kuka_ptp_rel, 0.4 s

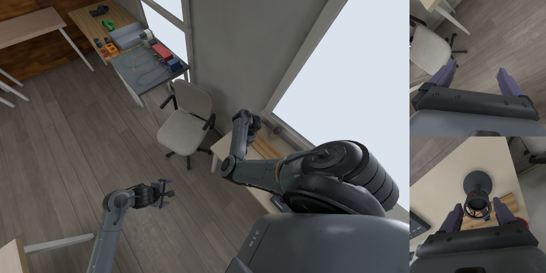R joints 26 -7 73 83 79 -63 -27, 252 -525 178, 0 0 -100, 85 -53 0, 69. L joints 40 18 -64 82 -74 -32 164, 400 2 248, -8 -30 -95, -53 82 -22, 94. Torso joints 734. Base. Camera 199 -49 1046, 28 -35 -89, -78 -62 0

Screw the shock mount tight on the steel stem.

R: PTP_REL {A1 -11.92, A2 1.94, A3 -15.23, A4 1.07, A5 -2.38, A6 -12.54, A7 -31.20}
L: PTP_REL {A1 -0.03, A2 0.07, A3 0.02, A4 0.19, A5 -0.12, A6 -0.02, A7 0.16}
